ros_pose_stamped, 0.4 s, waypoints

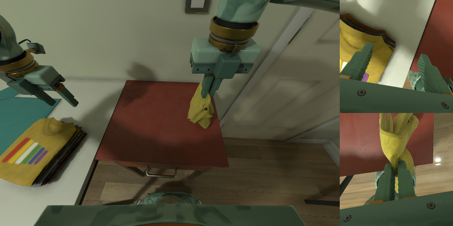R 413 -99 1017, -1 0 -100, 1 -100 0, 7. L 443 356 943, -1 0 -100, -6 -100 0, 69. Base. Head 0 55. Camera 199 0 1228, 57 0 -82, 0 -100 0
right_pose: {position: {x: 0.4125, y: -0.0987, z: 1.0166}, orientation: {x: -1.000, y: -0.004, z: 0.003, w: 0.001}}
right_gripper: {position: 0.0069}
left_pose: {position: {x: 0.4435, y: 0.3562, z: 0.9426}, orientation: {x: 1.000, y: -0.029, z: -0.004, w: 0.000}}
left_gripper: {position: 0.0691}
base: {forward: 0.0000, left: 0.0000, turn_left: 0.000}
head: {pan: 0.000, tilt: 0.958}

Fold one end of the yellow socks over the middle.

right_pose: {position: {x: 0.4071, y: -0.1132, z: 1.0207}, orientation: {x: -1.000, y: 0.028, z: 0.006, w: -0.001}}
right_gripper: {position: 0.0055}
left_pose: {position: {x: 0.4436, y: 0.3566, z: 0.9423}, orientation: {x: 1.000, y: -0.029, z: -0.004, w: 0.000}}
base: {forward: 0.0001, left: 0.0000, turn_left: 0.000}
head: {pan: -0.002, tilt: 0.960}
